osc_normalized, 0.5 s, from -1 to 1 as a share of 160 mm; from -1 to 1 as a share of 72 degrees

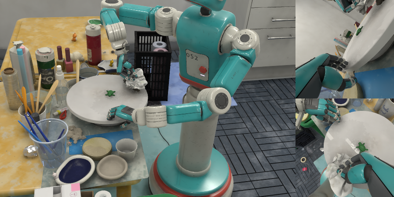R 284 -141 135, -33 73 -60, 65 -29 -71, 0, tips 11 26 81, 11 35 81, 4 30 42, -7 28 37, -14 27 33. L 446 -87 75, 9 -49 -87, 3 87 -49, 30, tips 10 -11 82, 14 -51 83, 2 -51 83, -8 -52 80, -19 -52 72. Camera 1139 474 793, -68 -45 -58, -57 82 4

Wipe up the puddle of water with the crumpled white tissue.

[-0.085, 0.142, -0.166, 0.000, 0.002, 0.194, 1.00, 0.000, 0.000, 0.000, 0.000, 0.000, 0.000, 0.000, 0.000, 0.000, 0.000, 0.000, 0.000, 0.000, 0.000, 0.000, 0.000, 0.000, 0.000, 0.000, 0.000, 0.000, 0.09, 0.000, 0.000, 0.000, 0.000, 0.000, 0.000, 0.000, 0.000, 0.000, 0.000, 0.000, 0.000, 0.000, 0.000, 0.000]
